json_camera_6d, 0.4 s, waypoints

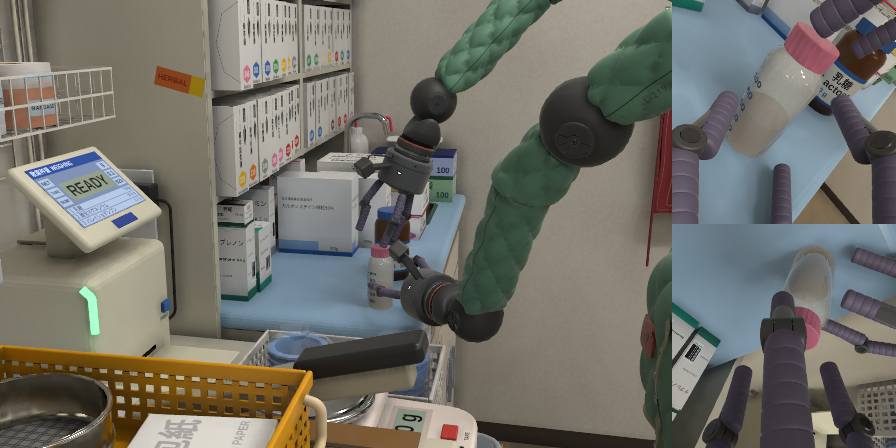R 76 17 1307, -34 90 27, 88 41 -24, 62. L 102 100 1296, -39 -12 91, 42 -91 6, 70. Camera 473, -1 -97 -25
{"right": {"position": [0.076, 0.017, 1.307], "rotation": [0.328, -0.151, 0.933, 0.880, 0.408, -0.244], "gripper": 0.062}, "left": {"position": [0.102, 0.100, 1.296], "rotation": [-0.818, -0.405, -0.408, 0.419, -0.906, 0.061], "gripper": 0.070}}

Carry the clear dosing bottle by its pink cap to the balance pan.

{"right": {"position": [0.083, 0.017, 1.308], "rotation": [0.010, -0.176, 0.984, 0.718, 0.686, 0.115], "gripper": 0.062}, "left": {"position": [0.120, 0.088, 1.247], "rotation": [-0.820, -0.400, -0.410, 0.416, -0.908, 0.054], "gripper": 0.074}}
